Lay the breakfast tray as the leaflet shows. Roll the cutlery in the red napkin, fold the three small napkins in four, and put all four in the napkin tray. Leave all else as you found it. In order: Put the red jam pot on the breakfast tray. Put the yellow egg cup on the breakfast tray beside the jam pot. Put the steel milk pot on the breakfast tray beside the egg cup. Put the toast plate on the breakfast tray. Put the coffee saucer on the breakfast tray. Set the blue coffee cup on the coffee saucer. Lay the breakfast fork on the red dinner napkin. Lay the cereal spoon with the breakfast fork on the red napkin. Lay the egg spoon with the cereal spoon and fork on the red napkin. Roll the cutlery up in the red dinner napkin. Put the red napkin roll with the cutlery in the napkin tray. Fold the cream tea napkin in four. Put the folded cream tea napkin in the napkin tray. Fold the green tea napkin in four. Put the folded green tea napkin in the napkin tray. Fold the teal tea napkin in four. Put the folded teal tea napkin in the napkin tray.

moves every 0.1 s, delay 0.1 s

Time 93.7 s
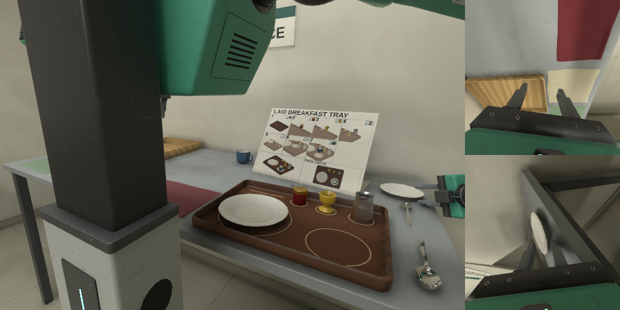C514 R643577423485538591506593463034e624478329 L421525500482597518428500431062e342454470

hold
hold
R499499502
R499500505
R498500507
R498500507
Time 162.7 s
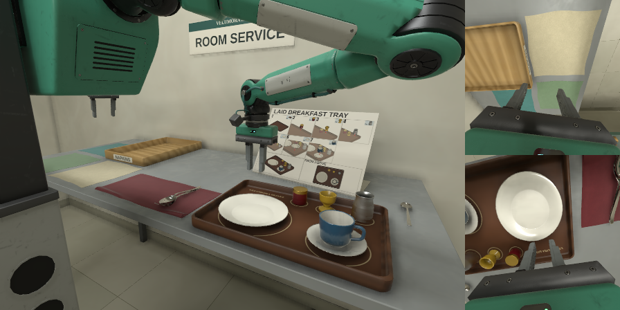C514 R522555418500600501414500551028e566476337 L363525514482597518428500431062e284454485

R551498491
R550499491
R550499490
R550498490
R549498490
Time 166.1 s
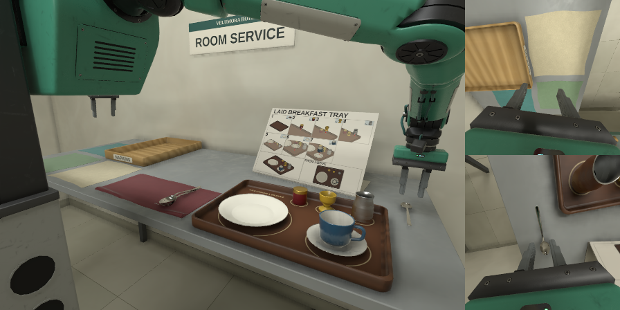C514 R623569406500600500414500551028e567475341 L363525514482597518428500431062e284454485

R498513498
R497517497
R497517498
R498516499
R499514499
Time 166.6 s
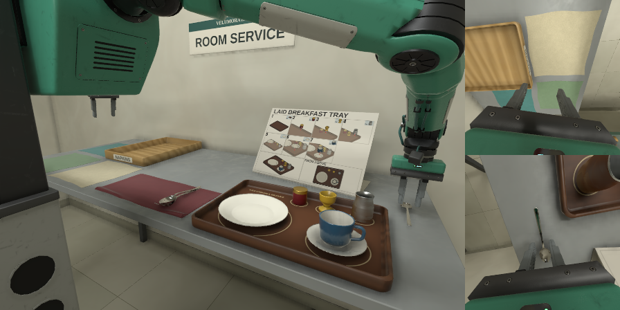C514 R622578405500600500414500551028e566479344 L363525514482597518428500431062e284454485

R499512499500500499500
R499510499
R499506499
hold
hold
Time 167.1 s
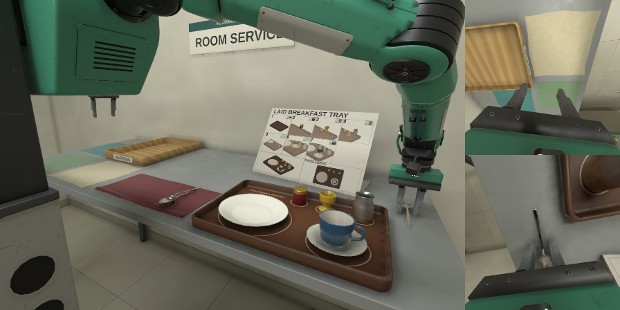C514 R622583405500600500414500551028e566481346 L363525514482597518428500431062e284454485

hold
R499498500500500500495
hold
R499499500500500500495
hold
R500499499500500500495
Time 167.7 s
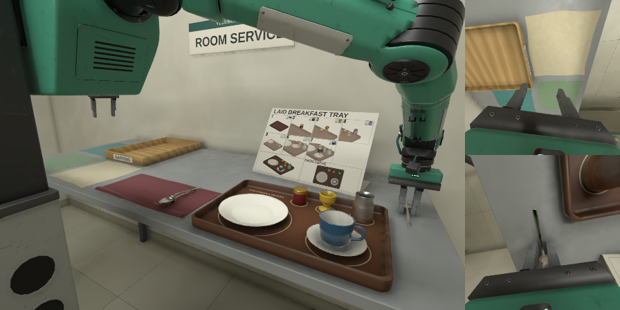C514 R622583405500600500414500551018e566481346 L363525514482597518428500431062e283454485

hold
R499498499500500500496
hold
R499499499500500500497
hold
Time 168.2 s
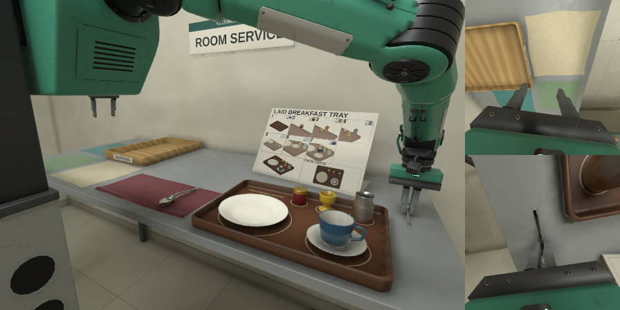C514 R622583405500600500414500551005e566481346 L363525514482597518428500431062e284454485

hold
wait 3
R499490499
R498480499
R497467498
R495460498
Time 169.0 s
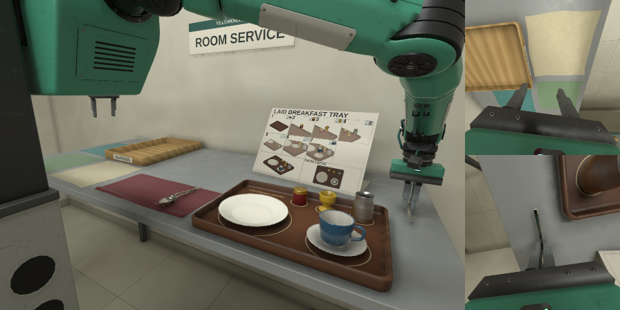C514 R622575404500600500414500551005e566477342 L363525514482597518428500431062e284454485

R493457497
R489460498500499500500
R482468500500493500500
R477479502500486501500
R471489503500482501500
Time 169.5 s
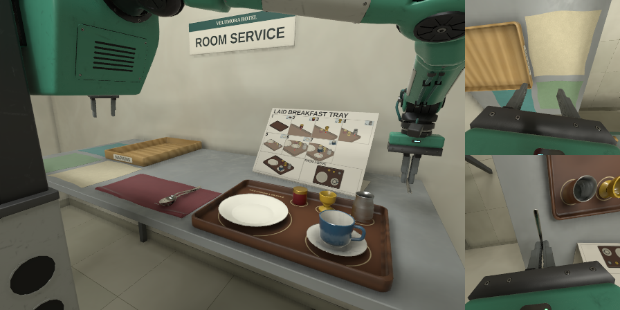C514 R614557405500600500408500539005e566468332 L363525514482597518428500431062e284454485

R468495504500481500500
R466499504500481500500
R465499504500481500500
R466499504500481500500
R465499505500481501500
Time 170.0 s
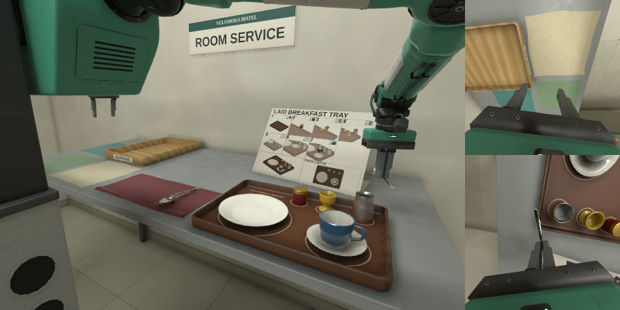C514 R598557407501600500400501509005e565464327 L363525514482597518428500431062e284454485

R466499504500481501500
R466499504500481500500
R466498504500481500500
R465499504500481500500
R465499504500481501500
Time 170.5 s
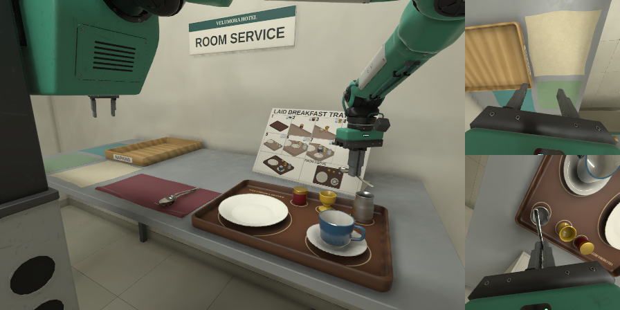C514 R580556410501600500403501474005e564463325 L363525514482597518428500431062e284454485

R465499504500481501500
R466499504500481500500
R466499504500481500500
R466499504500481500500
R465499504500481500500e502503508
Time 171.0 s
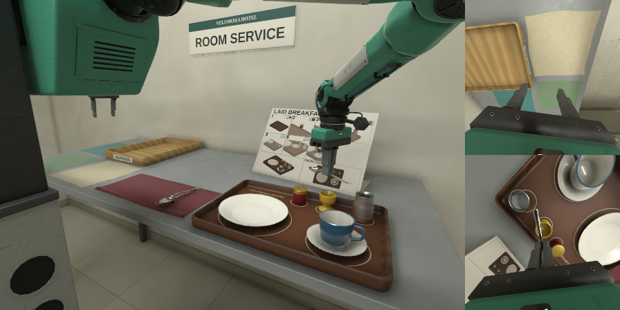C514 R563556412500600500418500443005e564465325 L363525514482597518428500431062e284454485

R466499504500481500500
R466498505500481500500
R466499504500482501500
R466500504500482501500
R466500504500481500500
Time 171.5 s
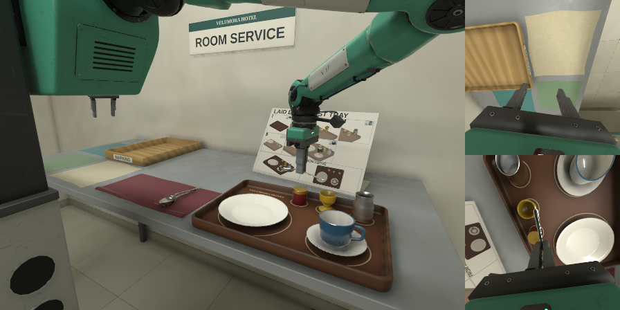C514 R545556415500600501442500418005e565467329 L363525515482597518428500431062e284454485

R465500504500481500500
R464500505500481500500
R465501504500481500500
R465501504500481500500
R464501504500481500500
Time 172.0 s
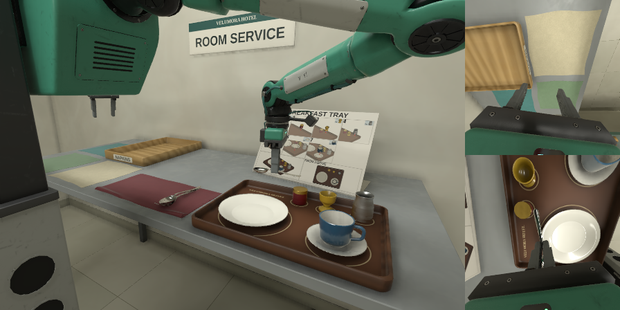C514 R527556418500600501474501403005e566474337 L363525515482597518428500431062e284454485

R464501505499481501500e501515525
R464502505499481501500e501515527
R464501505500481500500e499517527
R464501504500481500500e498518527
R464501504500481500500e496518529
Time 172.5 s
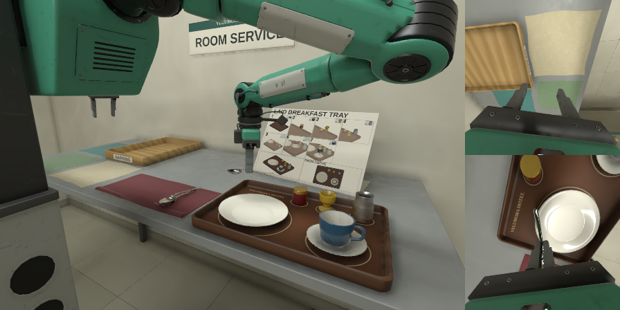C514 R508557421500600500509500400005e566483350 L363525515482597518428500431062e284454485

R464501505500481500500e496518531
R464501504500481500500
R465501504500481500500
R464501505500481501500
R464501505500481501500
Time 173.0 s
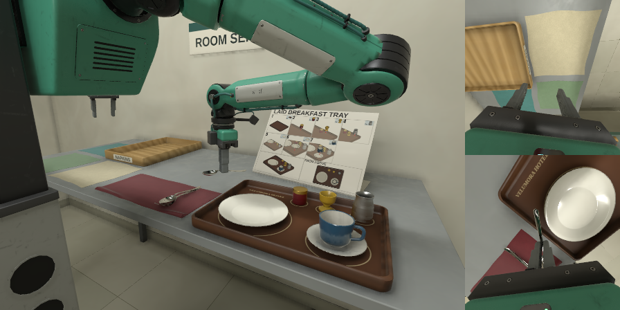C514 R489558424500600500542500409005e563493367 L363525515482597518428500431062e284454485

R465501504500481500500
R465501504500481500500
R465501504500481500500
R464502504500481500500
R465502504500482500500
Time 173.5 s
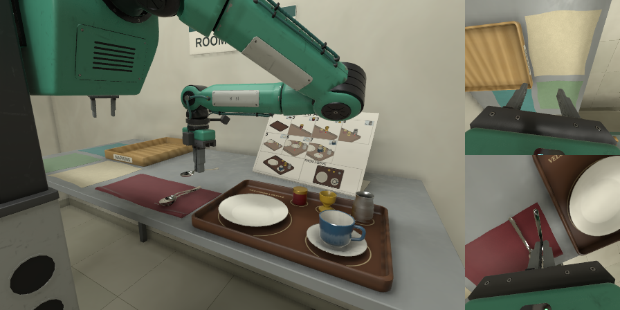C514 R471559427500600500571500429005e555501387 L363525515482597518428500431062e284454485

R465502504500482501500
R471507503500485501500
R478515502500488500500
R487522501
R493524500501498500500
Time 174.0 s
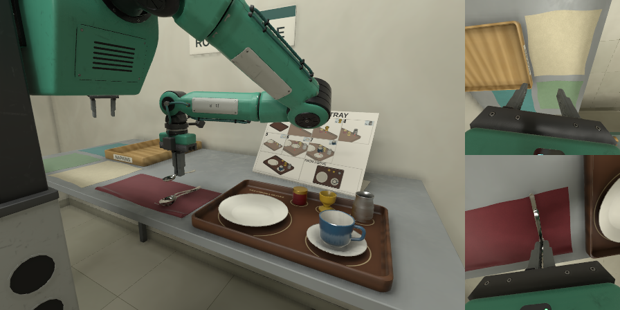C514 R457565430500600499585499448005e545507399 L363525515482597518428500431062e284454485

R496521499
R498515499
R499508499
hold
hold
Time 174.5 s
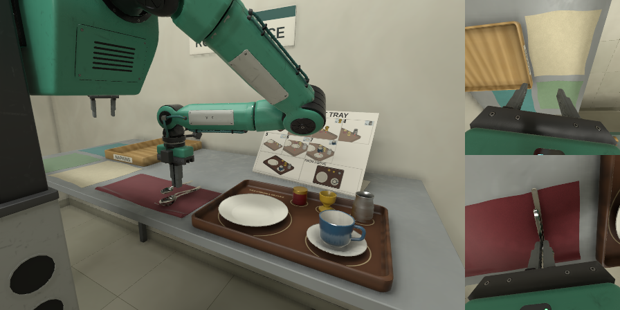C514 R456572430500600500586500448005e543510398 L363525515482597518428500431062e284454485

R501499499
hold
hold
R501499499
R502499499
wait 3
R500504498
R500507498
